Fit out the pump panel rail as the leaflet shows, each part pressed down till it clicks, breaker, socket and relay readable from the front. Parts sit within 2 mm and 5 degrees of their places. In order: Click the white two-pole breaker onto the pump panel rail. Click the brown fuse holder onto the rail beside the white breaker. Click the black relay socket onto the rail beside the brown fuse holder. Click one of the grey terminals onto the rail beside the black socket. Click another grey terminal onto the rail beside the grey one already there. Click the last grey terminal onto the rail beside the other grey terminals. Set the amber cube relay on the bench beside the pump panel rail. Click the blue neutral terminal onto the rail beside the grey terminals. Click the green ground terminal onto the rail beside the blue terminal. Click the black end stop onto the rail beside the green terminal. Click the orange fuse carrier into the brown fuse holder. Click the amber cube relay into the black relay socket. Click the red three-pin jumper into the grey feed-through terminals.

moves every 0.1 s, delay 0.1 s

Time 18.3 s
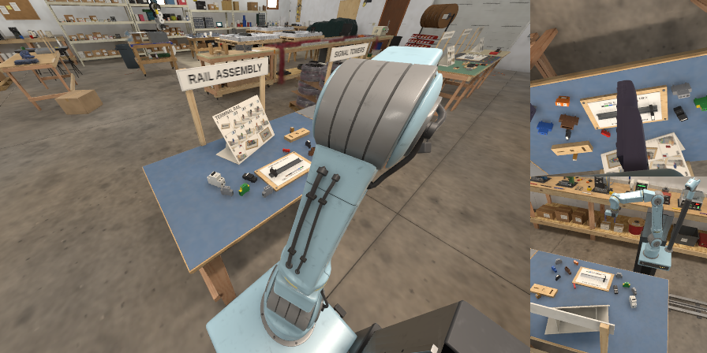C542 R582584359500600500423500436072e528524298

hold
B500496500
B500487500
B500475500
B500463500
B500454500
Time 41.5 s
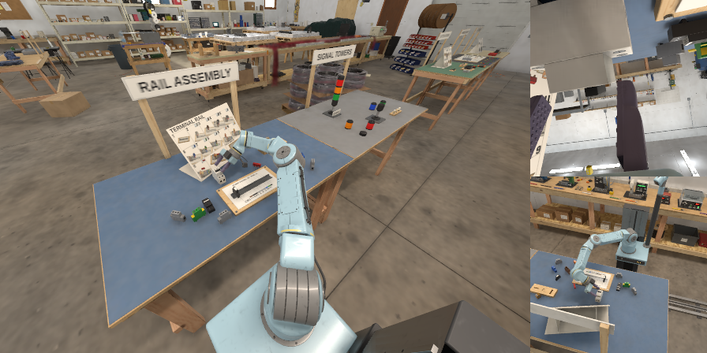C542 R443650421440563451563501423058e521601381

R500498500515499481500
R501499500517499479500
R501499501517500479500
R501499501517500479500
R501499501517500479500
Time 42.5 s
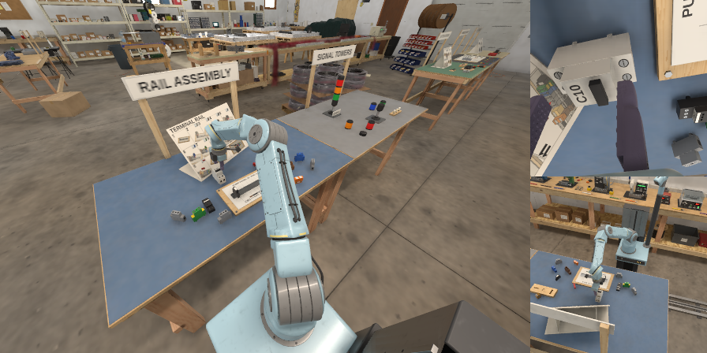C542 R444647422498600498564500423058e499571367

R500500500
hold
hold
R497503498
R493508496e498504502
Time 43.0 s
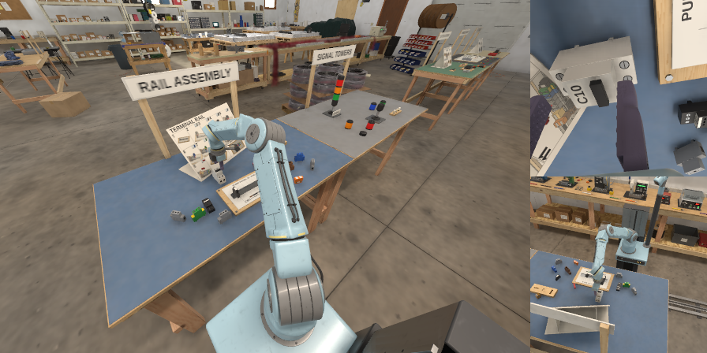C542 R444647422500600499564500423058e499571367

R491515496e496508504
R492519498501499499500e495510505
R495517499
R498513500
R500507501
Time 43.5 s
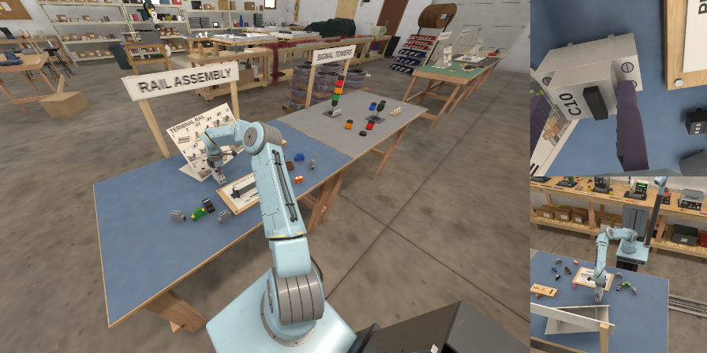C542 R441655421501600500565500424058e497576370

hold
hold
R500500500500500501460
R500500500500500501460
R500500500500500500460
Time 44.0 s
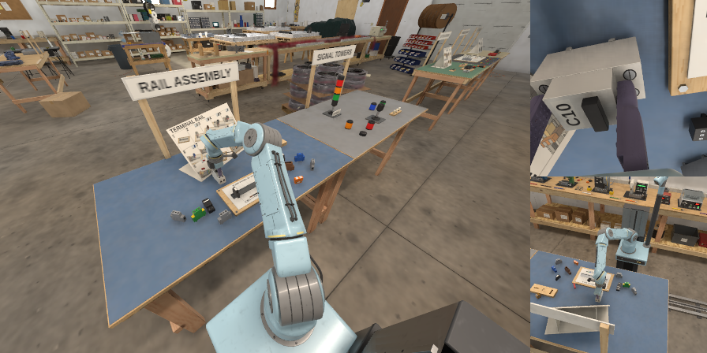C542 R441656421500600500565500424046e497576370

R500500500500500500460
R500500500500500500490
R500500500500500500490
R500500500500500500490
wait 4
R500494500
R501487499
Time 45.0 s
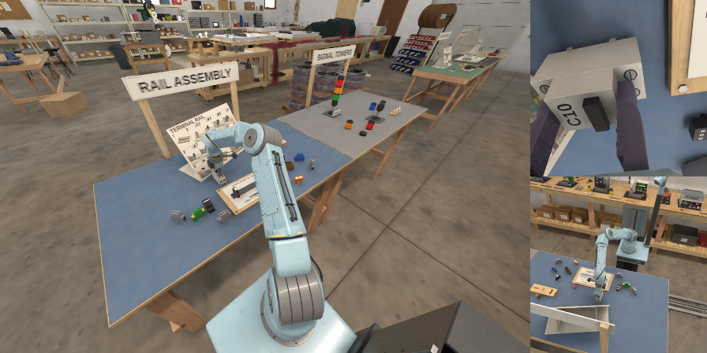C542 R441656421500600500565500424045e497576370

R505476496
R511469492
R525470481500501500500
R538476471
R545478466
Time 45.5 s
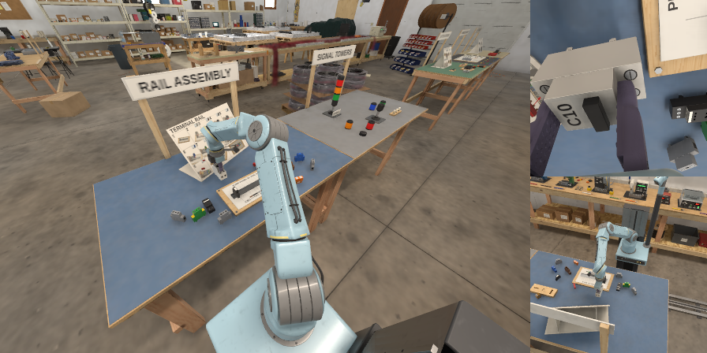C542 R449643415500600500564500423045e507561361

R545480466e538465470
R544487467500501500500e535470470
R541497469e529476473
R529514478
R516527488
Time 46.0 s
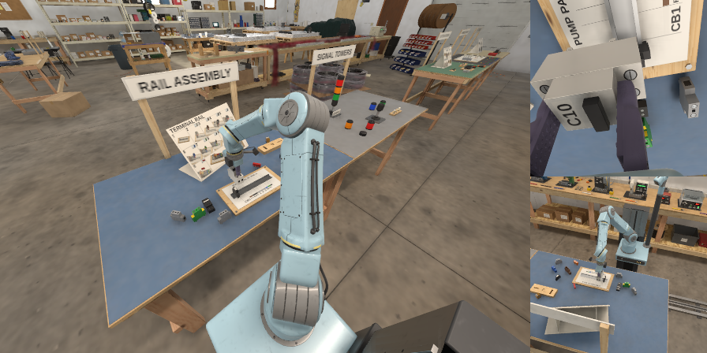C542 R470636399500600501564501423045e522547349

R506526495
R501516498
R500507499
R500502500500500500500
hold
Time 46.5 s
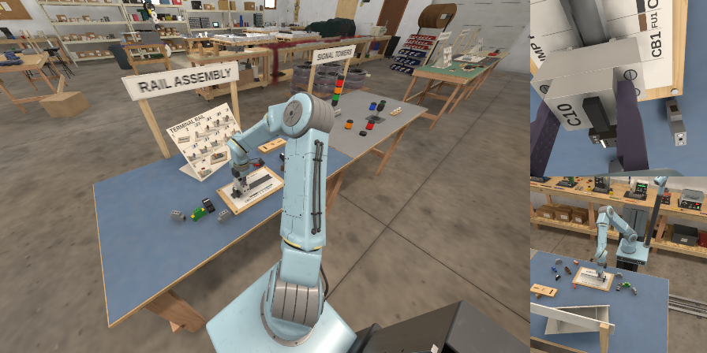C542 R475647395500600500563500423045e524549351

hold
R498501499
R496503497
R495505496500500499500
R495505496501500499500
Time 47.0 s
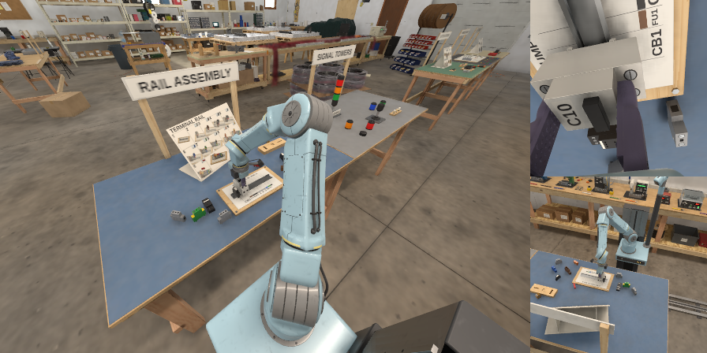C542 R473648394501600500563499423045e523549351

R497505498
R499505499
R500506500
R500506500
R500506500
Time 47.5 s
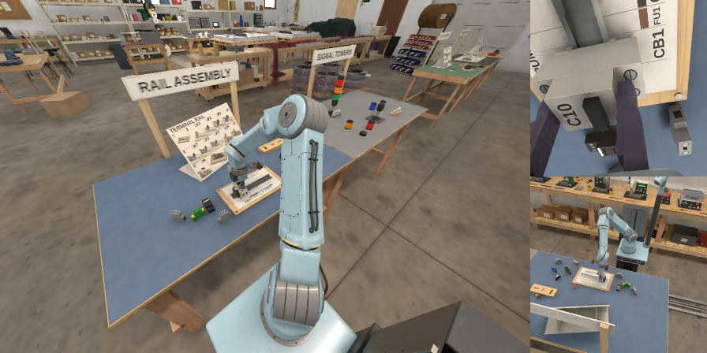C542 R473651394501600501563500423045e521550353

R500507500
hold
hold
R499502500
R499498500
R499497500
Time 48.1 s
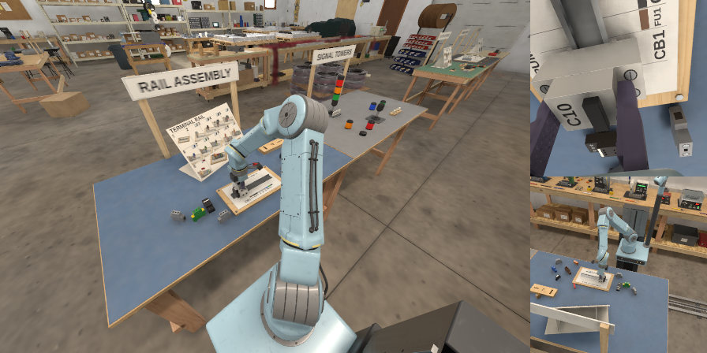C542 R473652394501600501563500423045e522550352

hold
hold
R500499500500500500500
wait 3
R500500500500500500514
R500500500500500500508
hold
hold
